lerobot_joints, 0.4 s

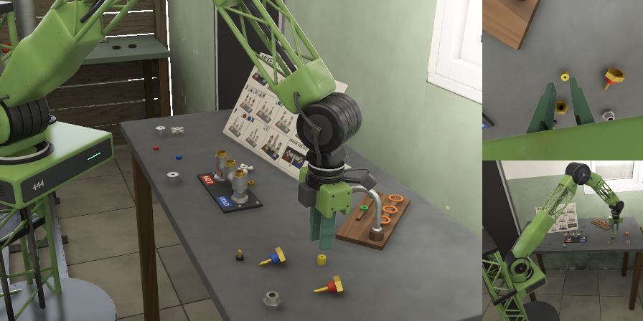R joints 5 45 94 0 42 -54, 913 -79 37, -1 0 -100, 75 -66 0, 25. Torso joints 563. Base. Camera 1212 -977 616, -42 81 -40, 89 46 0
{"j1.pos": 5.2, "j2.pos": 44.7, "j3.pos": 93.7, "j4.pos": -0.3, "j5.pos": 41.9, "j6.pos": -53.7, "grip.pos": 24, "t1.pos": 562.9, "forward.pos": 0.0, "left.pos": 0.0, "turn_left.pos": 0.0}

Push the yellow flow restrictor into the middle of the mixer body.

{"j1.pos": 5.5, "j2.pos": 44.9, "j3.pos": 93.2, "j4.pos": 0.1, "j5.pos": 41.7, "j6.pos": -53.8, "grip.pos": 24, "t1.pos": 562.9, "forward.pos": 0.2, "left.pos": -0.1, "turn_left.pos": 0.0}
